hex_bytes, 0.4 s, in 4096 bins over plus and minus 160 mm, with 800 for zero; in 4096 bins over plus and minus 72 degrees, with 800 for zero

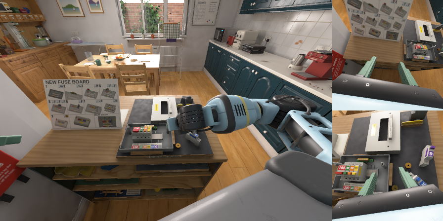R 43 395 362, -17 79 59, 97 1 26, 62. L -415 232 167, 6 74 67, 100 0 -9, 62. Base. Head -20 40. Camera 533, 0 64 77, 100 0 0

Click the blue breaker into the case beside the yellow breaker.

6D5B2F72E5517D3BAB6FA8008008008008008006FA800800800800800
